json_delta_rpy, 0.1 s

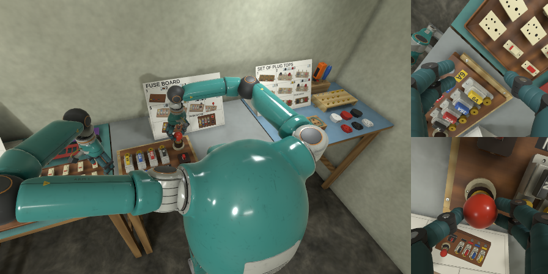R 426 98 115, 0 -1 -100, -31 95 -1, 35, tips 0 -27 145, 12 26 146, -12 25 146. L 300 440 171, 1 0 -100, 75 66 1, 61, tips 0 40 145, 12 -39 146, -12 -38 146. Base. Camera -278 267 856, 63 -28 -72, -35 -93 6

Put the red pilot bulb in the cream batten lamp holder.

{"right": {"position": {"x": 0.0, "y": 0.1, "z": 0.6}, "rotation": {"roll": 0.1, "pitch": 0.0, "yaw": 6.2}, "grip": 0.29, "thumb": {"thumb_x": 0.0, "thumb_y": -3.2, "thumb_z": 0.6}, "index": {"index_x": 0.0, "index_y": 2.7, "index_z": 0.6}, "middle": {"middle_x": 0.0, "middle_y": 2.6, "middle_z": 0.6}}}
